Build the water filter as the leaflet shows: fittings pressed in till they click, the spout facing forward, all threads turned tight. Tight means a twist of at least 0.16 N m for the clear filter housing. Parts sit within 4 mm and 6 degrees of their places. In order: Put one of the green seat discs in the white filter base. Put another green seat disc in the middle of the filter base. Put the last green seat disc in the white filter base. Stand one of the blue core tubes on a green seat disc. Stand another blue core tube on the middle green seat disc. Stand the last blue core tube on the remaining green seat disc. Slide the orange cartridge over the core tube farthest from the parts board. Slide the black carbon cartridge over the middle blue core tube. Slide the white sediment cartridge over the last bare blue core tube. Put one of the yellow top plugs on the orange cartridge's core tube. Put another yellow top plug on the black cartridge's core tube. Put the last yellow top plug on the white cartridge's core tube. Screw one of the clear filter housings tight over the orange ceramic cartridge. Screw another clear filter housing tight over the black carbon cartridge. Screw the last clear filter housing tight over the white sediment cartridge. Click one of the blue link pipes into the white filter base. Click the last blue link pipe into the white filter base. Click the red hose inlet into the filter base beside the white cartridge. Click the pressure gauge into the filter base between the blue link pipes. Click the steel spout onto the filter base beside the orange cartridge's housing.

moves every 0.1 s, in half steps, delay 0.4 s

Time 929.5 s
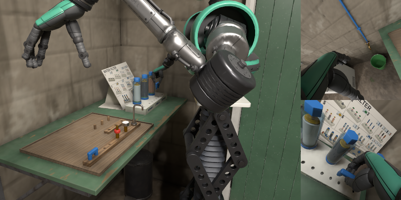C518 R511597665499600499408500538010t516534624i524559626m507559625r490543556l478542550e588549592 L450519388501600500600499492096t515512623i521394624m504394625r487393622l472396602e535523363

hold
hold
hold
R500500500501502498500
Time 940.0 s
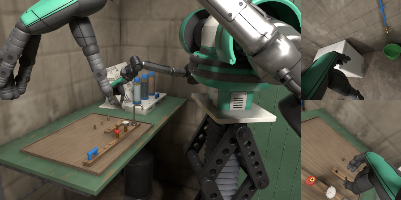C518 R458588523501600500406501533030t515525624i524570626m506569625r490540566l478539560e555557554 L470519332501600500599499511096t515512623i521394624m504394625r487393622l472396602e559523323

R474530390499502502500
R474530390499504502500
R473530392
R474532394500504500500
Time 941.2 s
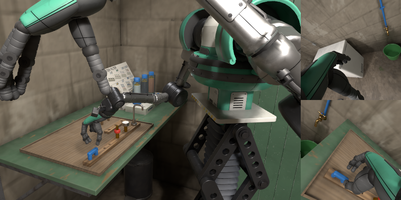C518 R443610466499600500409499541030t515525624i524570626m506569625r490540566l478539560e529572513 L470519332501600501599499511096t515512623i521394624m504394625r487393622l472396602e559523323

R499516502498502499500
R499532502499504497500t500503500i500497500m500497500
R499534502t500505500i500494500m500495500
R500526500500502500500
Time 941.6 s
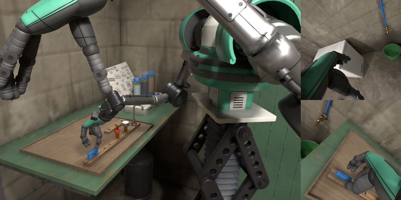C518 R443611465499600500409499540030t515525624i524570626m506569625r490540566l478539560e529572513 L470519332501600501599499511096t515512623i521394624m504394625r487393622l472396602e559523323

R502516501t500504500i500494500m500495500
Rt500504500i500494500m500495500
Ri500494500m500495500
Rt500504500i500494500m500495500
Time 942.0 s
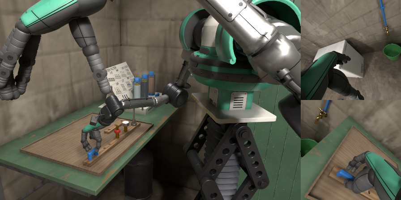C518 R443617466500600499409500542021t515529624i524565626m506565625r490540566l478539560e530572511 L470519332501600501599499511096t515512623i521394624m504394625r487393622l472396602e559523323

Rt500499500i500499499m500498500
Rt500509497i499495498m500497498r500500499l501500499
Rt502519493i498491496m500493496r500500497l501500497
Rt503526489i498487495m499489494
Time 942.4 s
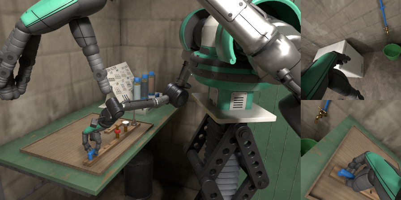C518 R443618466500600499410500543014t515531625i524559626m506560626r490540566l478539560e530572511 L470519332501600501599499511096t515512623i521394624m504394625r487393622l472396602e559523323

R500496500t503524491r500500497
R500480500t502523491i497486495r500500497l501500498
R501462505l501501498
R509448528r500500497l500500498
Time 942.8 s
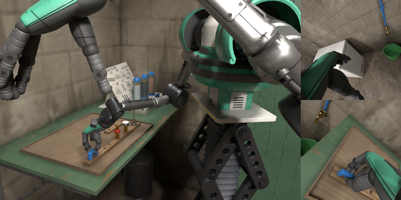C518 R443618466500600499410500543011t515533624i524559625m506559625r490540563l479539557e530572511 L470519332501600501599499511096t515512623i521394624m504394625r487393622l472396602e559523323

R519444555m500489495r500501497l500500498
R527446581e527494569
R532452595r500501497l500501498e534490580
R534456601e540486582
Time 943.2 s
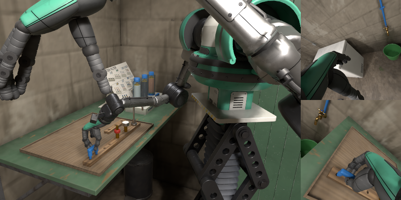C518 R444612468500600499409500543010t515533624i523559626m505559625r490540561l479540555e530572513 L470519332501600501599499511096t515512623i521394624m504394625r487393622l472396602e559523323

R534456601e544480579
R534456601r500501499l500501499
R534456601
R534460601
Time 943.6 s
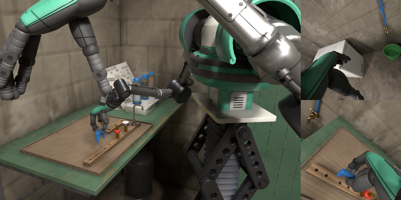C518 R450601486499600499409500542010t515533624i523559626m506559625r490541557l478540553e538571529 L470519332501600501599499511096t515512623i521394624m504394625r487393622l472396602e559523323

R534462601r500501499l500501499
R534466604
R534466604502498501500
R534466604
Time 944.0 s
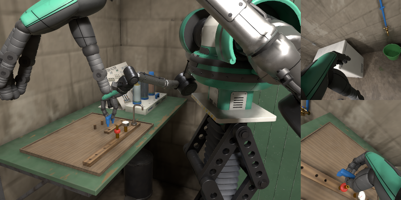C518 R457592506499600499409500542010t515533624i523559626m506559625r490542557l478541552e548564544 L470519332501600501599499511096t515512623i521394624m504394625r487393622l472396602e559523323

R534468604
R535472606
R535476606
R535484606
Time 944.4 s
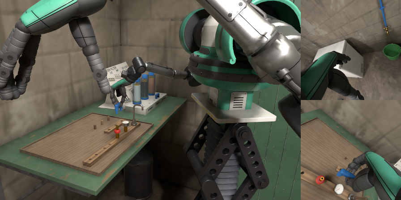C518 R464585526499600499408499540010t515533624i523559626m506559625r490543556l478542551e563555555 L470519332501600501599499511096t515512623i521394624m504394625r487393622l472396602e559523323

R536490609
R536496609
R536498609
R537500607
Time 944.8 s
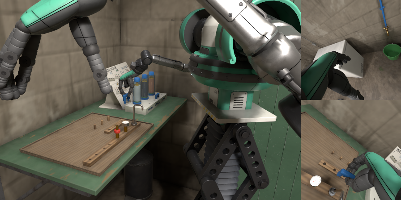C518 R471580547499600499408499539010t515533624i523559626m506559625r490543556l478542551e577550555 L470519332501600501599499511096t515512623i521394624m504394625r487393622l472396602e559523323

R537500607
R536500609
R536498609
R537498607
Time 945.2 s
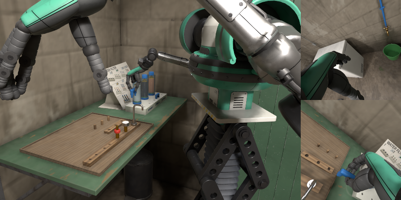C518 R478579570499600499408499539010t515533624i523559626m506559625r490543556l478542551e585548553 L470519332501600501599499511096t515512623i521394624m504394625r487393622l472396602e559523323

R537498607
R537500607
R536500609
R537504607
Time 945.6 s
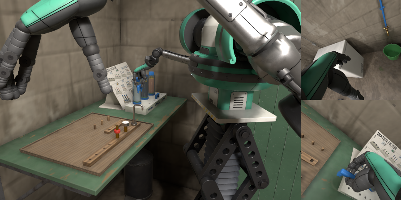C518 R485578592499600499408499539010t515533624i523559626m506559625r490543556l478542551e587545554 L470519332501600501599499511096t515512623i521394624m504394625r487393622l472396602e559523323

R535508606
R535516606
R532526600e464480530
R522556569
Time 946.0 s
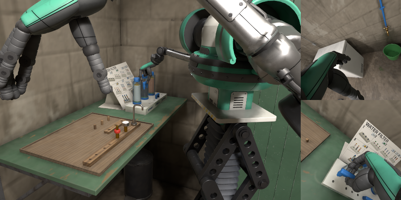C518 R492578615498600499408499539010t515533624i523559626m506559625r490543556l478542551e583543558 L470519332501600501599499511096t515512623i521394624m504394625r487393622l472396602e559523323

R512586535
R506600510
R502594501
R499574497
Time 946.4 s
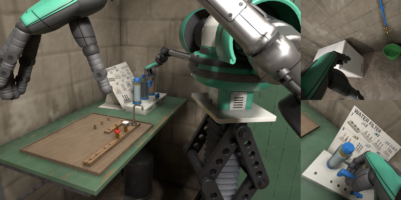C518 R498584635498600499408499539010t515533624i523559626m506559625r490543556l478542551e576540563 L470519332501600501599499511096t515512623i521394624m504394625r487393622l472396602e559523323

R499550497
R499524497
R500508500500498500500
R500500500
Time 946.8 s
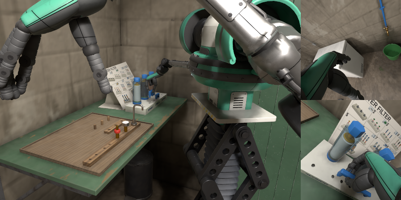C518 R499603637498600500408498539010t515533624i523559626m506559625r490543556l478542551e571545562 L470519332501600501599499511096t515512623i521394624m504394625r487393622l472396602e559523323

hold
hold
hold
R500502500500502500500
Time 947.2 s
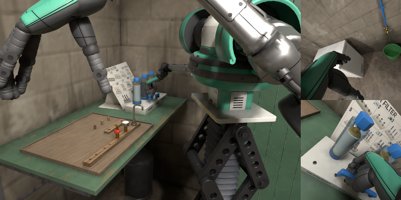C518 R499606637498600500408498539010t515533624i523559626m506559625r490543556l478542551e569546561 L470519332501600501599499511096t515512623i521394624m504394625r487393622l472396602e559523323

R497506501498502499500
R497510501497502498500
R497510501498502499500
R498512499
R498512499501502498500
R500512500
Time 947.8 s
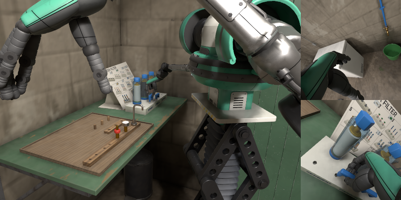C518 R498607637498600499408499539010t515533624i523559626m506559625r490543556l478542551e568546562 L470519332501600501599499511096t515512623i521394624m504394625r487393622l472396602e559523323

R500512500
R500512500
R500512500
R500512500
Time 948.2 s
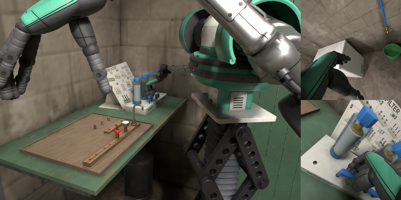C518 R498609638499600499409500541010t515533624i523559626m506559625r490543556l478542551e567546561 L470519332501600501599499511096t515512623i521394624m504394625r487393622l472396602e559523323

R500510500
R500506500
hold
hold
